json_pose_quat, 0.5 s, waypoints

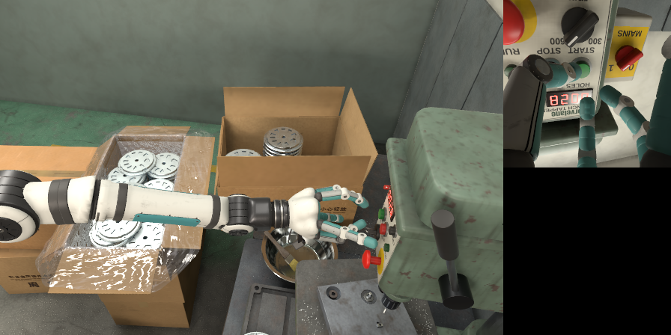R 938 -423 1179, 84 -54 0, 35 54 77, 30, tips 0 -23 147, 110 -36 132, 13 18 146, -13 19 147, -111 -36 131. Camera 476 -699 1763, 41 60 -68, 82 -57 0
{"arm": {"position": [0.938, -0.423, 1.179], "rotation": [0.699, 0.467, 0.531, 0.106], "gripper": 0.030, "thumb": [0.000, -0.023, 0.147], "index": [0.110, -0.036, 0.132], "middle": [0.013, 0.018, 0.146], "ring": [-0.013, 0.019, 0.147], "little": [-0.111, -0.036, 0.131]}}

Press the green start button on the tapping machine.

{"arm": {"gripper": 0.035, "thumb": [0.000, 0.026, 0.130], "index": [0.034, -0.007, 0.157], "middle": [0.013, 0.020, 0.154], "ring": [-0.012, 0.021, 0.155], "little": [-0.031, -0.003, 0.157]}}
